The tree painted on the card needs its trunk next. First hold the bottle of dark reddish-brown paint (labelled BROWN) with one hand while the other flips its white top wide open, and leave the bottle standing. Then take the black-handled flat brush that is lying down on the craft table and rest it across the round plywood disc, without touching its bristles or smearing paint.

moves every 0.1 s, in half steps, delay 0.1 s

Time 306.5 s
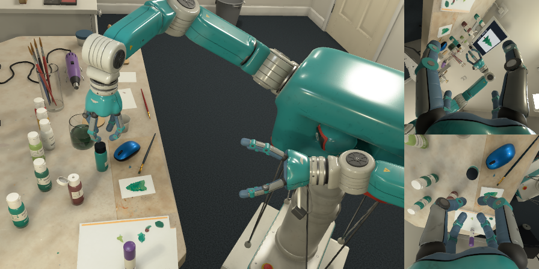C540 R455649418494600497591504460031t500479623i523500623m500523623r478500623e491595485 L537636386405526519480500402126t500573623i573500623m500427623r427500623e649607339

R556510571501536496500t500506498i491500497m500491497r508500497
R558510571501536494500t500498502i502500502m500502502r498500502
R556510573501536494500t500498501
R554516571501534496500
R548534560501530496500
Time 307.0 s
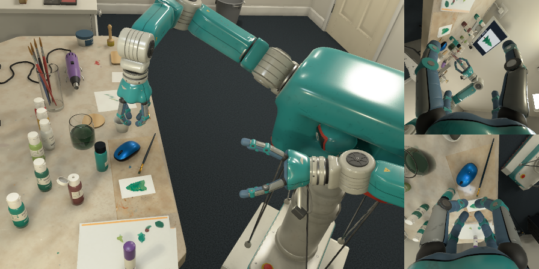C540 R471652438498600499573501431023t500481623i517500623m500518623r482500622e494603508 L537636385405526519480500402126t500573623i573500623m500427623r427500623e649607339

R535556548501524496500
R520574529501514496500i501500500m500501500r499500500
R508580511
R502570502
R500554500
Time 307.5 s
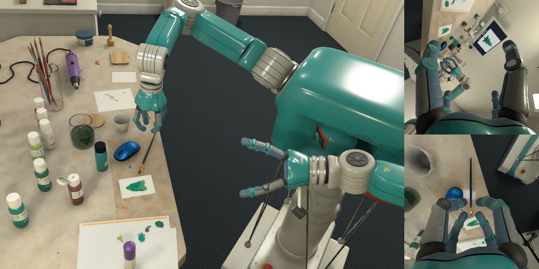C540 R479669449500600500559500419026t500480623i520500623m500520623r480500623e496611519 L538636386405526519480500402126t500573623i573500623m500427623r427500623e649607339

R502528502500500502500
hold
R500498500500500500500
hold
hold
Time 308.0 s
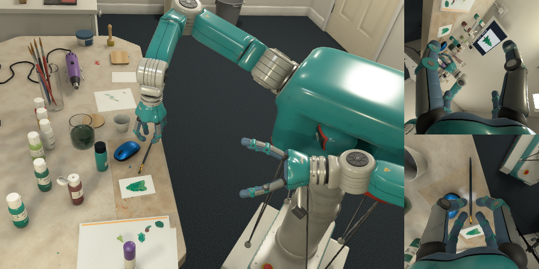C540 R479676449500600500559500419026t500480623i520500623m500520623r480500623e496611518 L538636386405526519480500402126t500573623i573500623m500427623r427500623e649607339

R502496502
hold
R498510500t500503499i495500498m500496498r504500499
R495532495500496500500t500510495i484500493m500484493r515500493
R493546495t500504499i494500498m500494498r505500498
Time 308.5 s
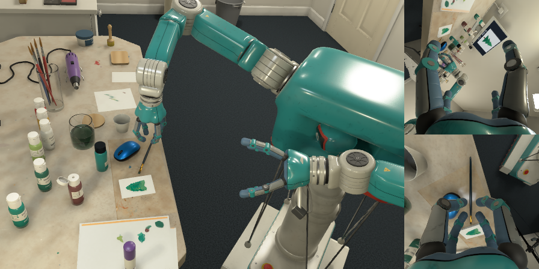C540 R479677448500600500559500419025t500481623i519500623m500519623r480500623e496611518 L538636386405526519480500402126t500573623i573500623m500427623r427500623e649607339

R496546499500498500500t500510496i486500493m500485493r514500493
R500536502t500498502i502500502m500502502r498500502
R502526500t500505497i492500496m500492496r508500496
R502514500t500494503i509500504m500509504r492500504
R500504502i509500504m500509504r492500504
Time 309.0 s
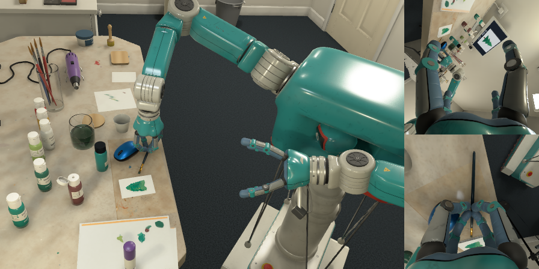C540 R478688448500600500561500421006t500488620i508500619m500508619r491500619e494610514 L538636386405526519480500402126t500573623i573500623m500427623r427500623e649607339

Rm500511505r490500505
Rr494500503
Rm500503502r497500502
Rt500498501i503500501
R502496500i504500501m500503501
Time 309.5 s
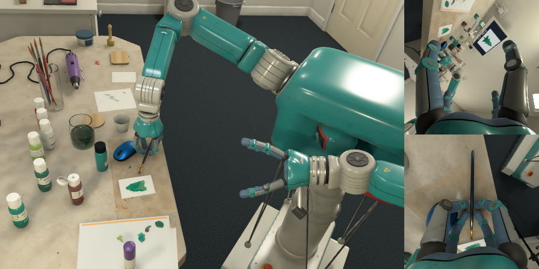C540 R478689448500600500561500421017t500484622i515500622m500515622r485500622e494610514 L538636386405526519480500402126t500573623i573500623m500427623r427500623e649607339

R502494500t500504501i497500501m500497501r504500501
Rm500496500
R500496502t500506500i495500500m500495500r506500500
Rt500506499i494500499m500494499r507500499
Rt500506499i494500499m500495500r507500499
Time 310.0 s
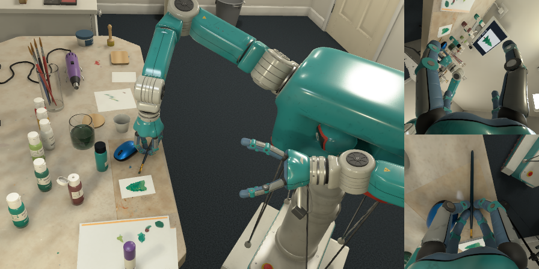C540 R478689448500600500561500421011t500488624i513500624m500513623r488500624e494610514 L538636386405526519480500402126t500573623i573500623m500427623r427500623e649607339

Rt500505500i495500500m500497500r502500500
Ri501500500m500501500r500500499
Rt500503497i494500496m500493496r508500495
Rt500505496i491500495m500490495r512500494
Ri491500495r510500495
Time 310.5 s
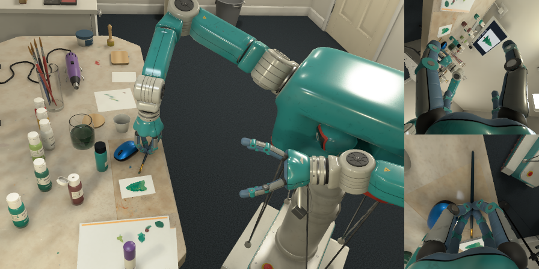C540 R478688448500600500561500421004t500493624i510500623m500510623r491500623e494610514 L538636386405526519480500402126t500573623i573500623m500427623r427500623e649607339

Rt500505497i491500495m500490495r511500494
Rt500506496i489500494m500489493r512500493
Rt500507496i488500493m500487493r514500492
Rt500508495i487500492m500486492r515500491
Rt500509495i486500492m500485492r516500491
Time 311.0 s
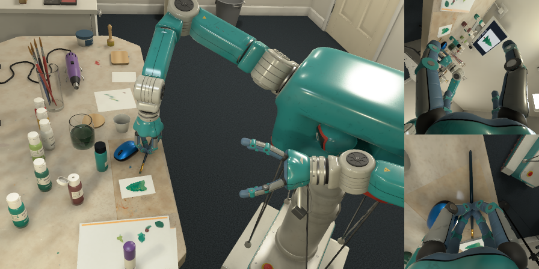C540 R478689448500600500561500421003t500493622i509500623m500509623r492500623e494610514 L538636386405526519480500402126t500573623i573500623m500427623r427500623e649607339

R502492500i485500491m500484491r517500490
R502478500
R500458500
R500436502
R499418504
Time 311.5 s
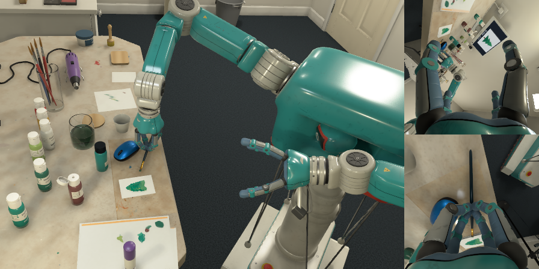C540 R478684448500600500561500421002t500493622i509500622m500509623r492500623e495610515 L538636386405526519480500402126t500573623i573500623m500427623r427500623e649607339

R495406507500502500500
R477416519500510500500
R452440537500520500500
R432466551500528500500
R423486557500532500500
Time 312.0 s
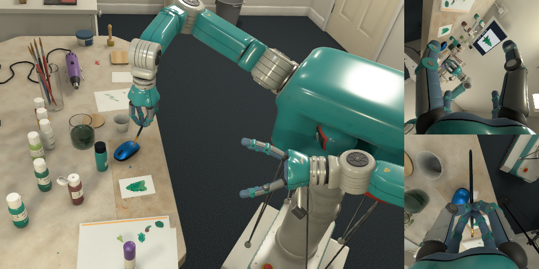C540 R472664452500600500555500416002t500493622i509500622m500509623r492500623e497611520 L538636385405526519480500402126t500573623i573500623m500427623r427500623e649607339

R419496559500532500500
R418498561502534500500
R420498561502534500500
R421498559500532500500
R421502557500532502500
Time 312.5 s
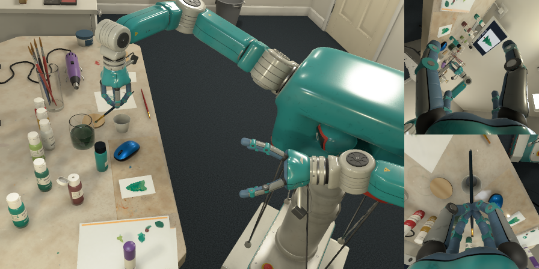C540 R450662467501600500526500403002t500493622i509500622m500509623r492500623e498611521 L538636386405526519480500402126t500573623i573500623m500427623r427500623e649607339

R423508555500532502500
R436524547500526502500
R461550531502516502500
R482564515
R493560505500502500500
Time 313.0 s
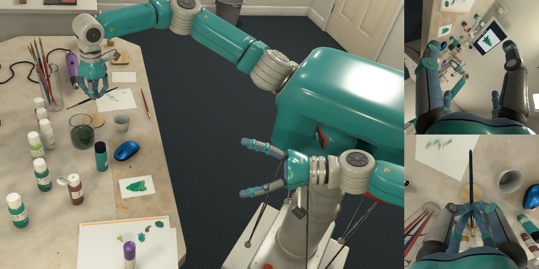C540 R432669480500600500502500400002t500493622i509500622m500509623r492500623e495610516 L538636386405526519480500402126t500573623i573500623m500427623r427500623e649607339

R500542500
hold
hold
hold
R500498502
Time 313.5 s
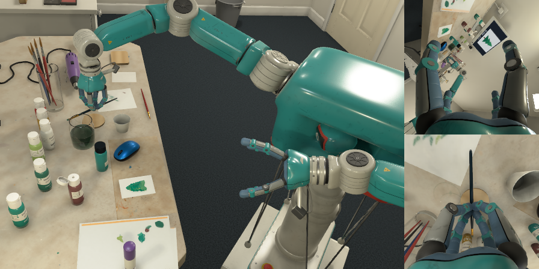C540 R431678480500600500500500400002t500493622i509500622m500509623r492500623e494610514 L538636386405526519480500402126t500573623i573500623m500427623r427500623e649607339

R500506498
R499520490
R496530483
R496530485
R499526490
